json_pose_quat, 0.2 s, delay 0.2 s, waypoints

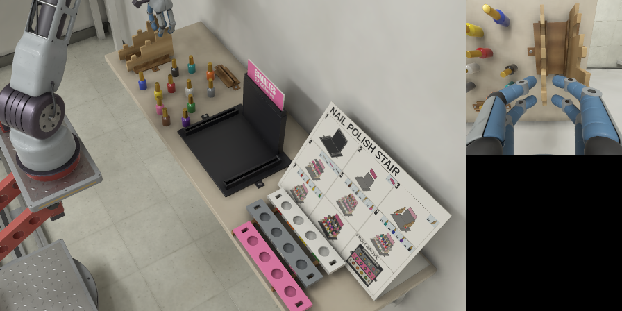R 783 306 132, 0 0 -100, 2 100 0, 24, tips 19 -19 146, 18 21 146, -18 20 147, -18 -21 146. Base. Camera 186 -1072 1215, 35 54 -77, 84 -54 1
{"arm": {"position": [0.783, 0.306, 0.132], "rotation": [0.002, -0.011, -1.000, 0.000], "gripper": 0.024, "thumb": [0.019, -0.019, 0.146], "index": [0.018, 0.021, 0.146], "middle": [-0.018, 0.020, 0.147], "ring": [-0.018, -0.021, 0.146]}, "base": [0.000, 0.000, 0.000]}

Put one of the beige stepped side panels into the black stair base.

{"arm": {"position": [0.783, 0.306, 0.114], "rotation": [0.000, -0.011, -1.000, 0.000], "gripper": 0.011, "thumb": [0.019, -0.011, 0.146], "index": [0.018, 0.015, 0.146], "middle": [-0.018, 0.012, 0.147], "ring": [-0.018, -0.015, 0.146]}, "base": [0.000, 0.001, 0.000]}
